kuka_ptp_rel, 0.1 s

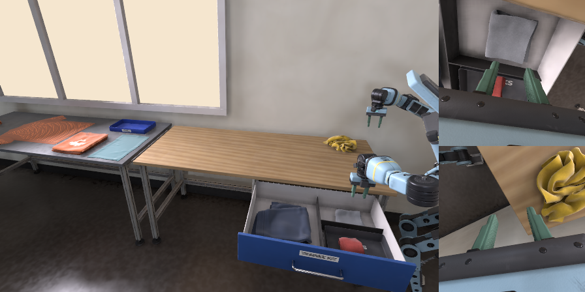R joints 128 59 -76 117 106 -108 -31, 427 -285 388, -6 -1 -100, 100 3 -6, 50. L joints 114 66 -94 123 82 -83 -16, 423 305 200, 0 0 -100, -96 -29 0, 43. Torso joints 358. Base. Camera 455 1591 1031, 49 -76 -44, -85 -53 -3

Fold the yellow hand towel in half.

L: PTP_REL {A1 1.62, A2 0.05, A3 1.53, A4 -0.59, A5 2.20, A6 -2.46, A7 -0.54}
L: GRIP(46.1)
